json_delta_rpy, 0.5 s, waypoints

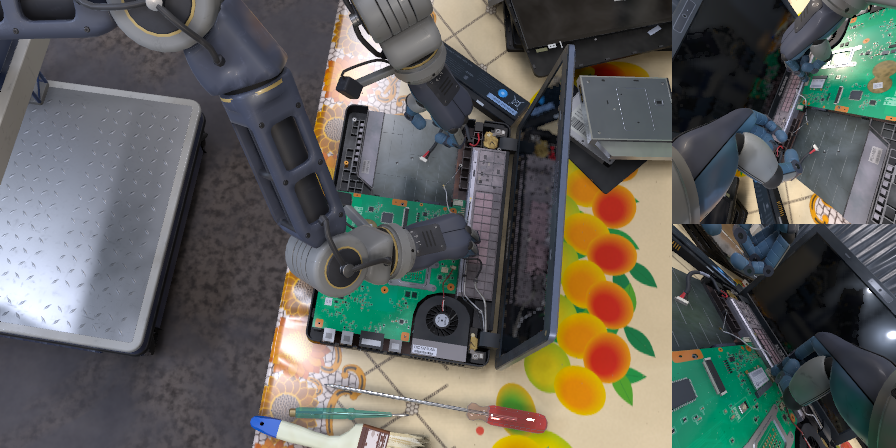R 874 -167 32, 37 18 -91, 83 38 41, 0, tips 17 37 67, 15 40 104, 5 37 62, -8 34 56. L 819 -37 73, -11 5 -99, -89 44 12, 8, tips 15 -25 90, 15 -54 92, 6 -37 62, -8 -34 55. Camera 790 -483 936, -8 33 -94, 99 16 -2

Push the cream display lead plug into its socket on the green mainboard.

{"right": {"position": {"x": 1.1, "y": -4.9, "z": 6.5}, "thumb": {"thumb_x": 0.0, "thumb_y": 0.1, "thumb_z": -0.1}, "index": {"index_x": 0.0, "index_y": 0.4, "index_z": 0.0}, "middle": {"middle_x": -0.3, "middle_y": -0.4, "middle_z": 0.2}, "ring": {"ring_x": -0.2, "ring_y": 0.2, "ring_z": 0.0}}, "left": {"position": {"x": 0.0, "y": -0.1, "z": 0.0}, "thumb": {"thumb_x": 0.1, "thumb_y": 0.2, "thumb_z": 0.0}, "index": {"index_x": 0.0, "index_y": 0.2, "index_z": -0.7}, "middle": {"middle_x": 0.0, "middle_y": -0.3, "middle_z": -0.4}, "ring": {"ring_x": 0.0, "ring_y": -0.3, "ring_z": -0.8}}}
